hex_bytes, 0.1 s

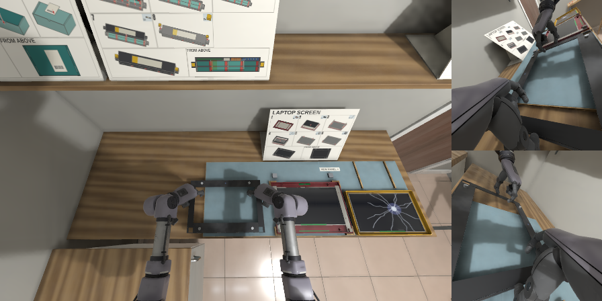R 152 868 158, -10 100 1, -77 -8 64, 39, tips 15 9 116, 24 83 117, 5 43 74, -11 40 66, -27 37 60. L -153 868 156, 10 100 0, -76 8 -64, 39, tips 15 -9 116, 24 -83 117, 5 -43 74, -11 -40 66, -27 -38 59. Base. Head 0 64. Camera 917, 0 90 43, 100 0 0

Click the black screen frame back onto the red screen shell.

8058047CE800800800C128008008008008008008008008008008008008008008008047F67CF800800800A1C800800800800800800800800800800800800800800800800800800800800
